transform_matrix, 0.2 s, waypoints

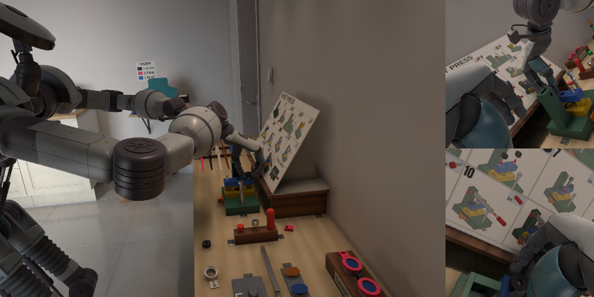R 800 0 118, 0 0 -100, 98 -18 0, 23, tips 21 36 153, 34 80 155, 9 79 154. L 671 220 177, 36 -34 -87, -64 59 -49, 54, tips 22 -21 153, 34 -95 155, 9 -95 154. Base. Camera 627 -1089 580, 7 95 -31, 99 -10 -6
right matrix: 0.176 0.984 -0.004 0.800 0.984 -0.176 0.002 0.000 0.001 -0.004 -1.000 0.118; gripper: 0.023; thumb: 0.021 0.036 0.153; index: 0.034 0.080 0.155; middle: 0.009 0.079 0.154
left matrix: -0.683 -0.636 0.359 0.671 -0.730 0.594 -0.338 0.220 0.002 -0.493 -0.870 0.177; gripper: 0.054; thumb: 0.022 -0.021 0.153; index: 0.034 -0.095 0.155; middle: 0.009 -0.095 0.154
base: 0.000 0.000 0.000

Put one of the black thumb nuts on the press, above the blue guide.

right matrix: 0.175 0.984 -0.003 0.800 0.984 -0.175 0.002 0.000 0.001 -0.004 -1.000 0.118; gripper: 0.030; thumb: 0.021 0.033 0.153; index: 0.034 0.083 0.155; middle: 0.009 0.082 0.153
left index: 0.034 -0.096 0.155
